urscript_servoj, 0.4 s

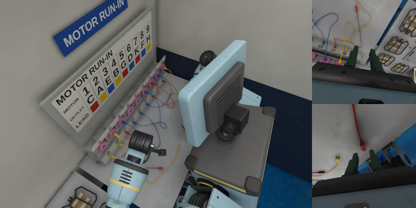R joints -56 134 38 139 91 -35 -59, 213 -158 843, -35 36 -87, -71 -70 0, 30. L joints 136 50 -83 127 -68 101 -93, 362 203 1144, 10 2 -100, -15 99 0, 30. Torso joints 445. Base. Camera 186 370 1910, 28 -49 -83, -87 -49 -1
servoj([-0.9803, 2.3309, 0.6601, 2.4191, 1.5882, -0.6191, -1.0367]) # right
rq_move(186) # right
servoj([2.3733, 0.8812, -1.4400, 2.2135, -1.1790, 1.7604, -1.6156]) # left
rq_move(186) # left
set_torso([0.445])
set_base([0.000, 0.000, 0.0000])

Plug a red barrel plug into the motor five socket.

servoj([-1.0203, 2.3452, 0.6498, 2.3879, 1.5510, -0.5930, -1.0243]) # right
servoj([2.3728, 0.8811, -1.4403, 2.2127, -1.1794, 1.7605, -1.6163]) # left
set_base([0.000, 0.000, 0.0001])
